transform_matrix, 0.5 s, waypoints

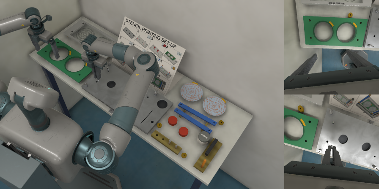R 543 125 97, -1 -1 -100, -2 -100 1, 9. L 521 440 158, 0 0 -100, 0 -100 0, 128. Base. Camera -203 -545 1339, 50 26 -83, 46 -89 0
right matrix: 1.000 -0.021 -0.008 0.543 -0.021 -1.000 -0.006 0.125 -0.008 0.006 -1.000 0.097; gripper: 0.009
left matrix: 1.000 0.001 -0.001 0.521 0.001 -1.000 -0.001 0.440 -0.001 0.001 -1.000 0.158; gripper: 0.128
base: 0.000 0.000 0.000

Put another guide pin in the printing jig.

right matrix: 1.000 -0.020 0.002 0.553 -0.020 -1.000 0.000 0.150 0.002 0.000 -1.000 0.070; gripper: 0.000
left matrix: 1.000 0.001 -0.002 0.521 0.001 -1.000 0.000 0.439 -0.002 0.000 -1.000 0.159
